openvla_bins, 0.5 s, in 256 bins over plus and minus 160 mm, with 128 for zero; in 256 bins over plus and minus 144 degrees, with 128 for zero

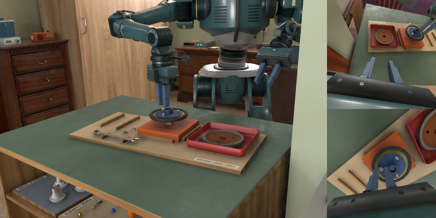R 0 -22 1061, 5 95 29, 59 21 -78, 18. L 330 -94 1065, -47 84 -27, -70 -18 69, 36. Base. Camera 396, -4 -95 -30

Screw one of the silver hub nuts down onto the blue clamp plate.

129 136 131 126 88 116 42 128 128 128 128 128 128 83 128 128 128
